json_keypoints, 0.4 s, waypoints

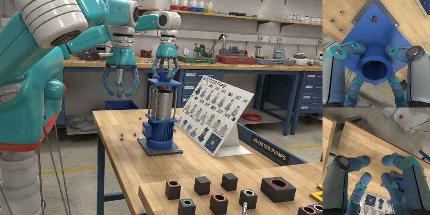R 360 -220 310, -1 0 -100, 11 99 0, 28, tips 0 -21 123, 21 0 123, 0 21 123, -20 0 123. L 540 101 305, 0 0 -100, 98 20 0, 41, tips 0 26 123, 30 0 123, 0 -28 123, -26 0 122. Base. Camera 349 -1027 498, 16 95 -27, 99 -14 7
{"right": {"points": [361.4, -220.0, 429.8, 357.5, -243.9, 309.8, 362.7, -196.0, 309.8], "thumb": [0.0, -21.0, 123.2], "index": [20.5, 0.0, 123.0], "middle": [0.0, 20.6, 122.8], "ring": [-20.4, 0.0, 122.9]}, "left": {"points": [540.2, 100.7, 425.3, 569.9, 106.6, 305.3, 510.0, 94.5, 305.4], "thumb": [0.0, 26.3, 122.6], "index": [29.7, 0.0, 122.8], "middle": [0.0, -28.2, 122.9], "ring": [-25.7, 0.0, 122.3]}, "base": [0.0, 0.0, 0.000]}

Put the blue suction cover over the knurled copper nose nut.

{"right": {"points": [361.1, -220.0, 429.9, 357.1, -244.0, 310.0, 362.4, -195.9, 309.9], "thumb": [0.0, -21.2, 123.0], "index": [21.2, 0.0, 122.8], "middle": [0.0, 20.9, 122.9], "ring": [-21.1, 0.0, 122.7]}, "left": {"points": [539.3, 100.3, 418.8, 561.6, 104.5, 298.8, 516.3, 95.7, 298.9], "thumb": [0.0, 9.4, 115.5], "index": [2.7, -1.0, 109.8], "middle": [4.0, -2.2, 109.9], "ring": [-4.7, -1.0, 113.3]}, "base": [-0.2, 0.0, 0.000]}
